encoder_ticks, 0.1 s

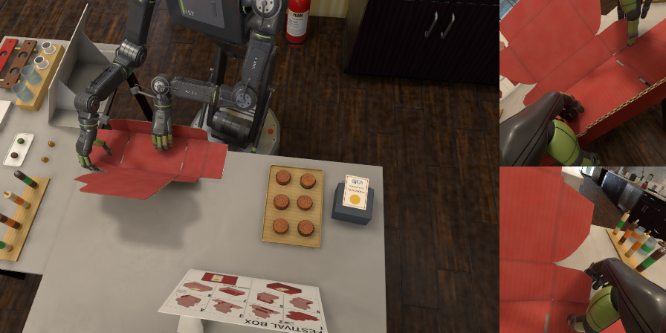R joints 26 13 -6 80 20 -64 19, 596 -218 819, 6 29 -95, 99 -17 1, 58, tips 15 11 124, 20 84 126, 4 83 125, -12 84 122, -28 86 109. L joints 33 0 -72 90 -7 -97 86, 416 -68 795, 3 -2 -100, -96 -28 -3, 73, tips 15 -2 124, 20 -91 125, 3 -89 123, -13 -86 122, -27 -84 111. Torso joints 459. Base. Camera 917 570 2011, -38 -21 -90, -40 91 -4
2341,2191,1976,2955,2277,1320,2263,58,15,11,124,20,84,126,4,83,125,-12,84,122,-28,86,109,2429,2047,1224,3067,1973,946,3025,73,15,-2,124,20,-91,125,3,-89,123,-13,-86,122,-27,-84,111,459,0,0,2048

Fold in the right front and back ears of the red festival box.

2313,2219,1983,3030,2354,1270,2216,57,15,10,124,21,83,126,4,83,125,-12,83,122,-27,86,110,2424,2047,1230,3043,1995,964,3018,73,15,-3,125,21,-92,125,4,-88,125,-13,-85,122,-28,-87,109,458,0,0,2048
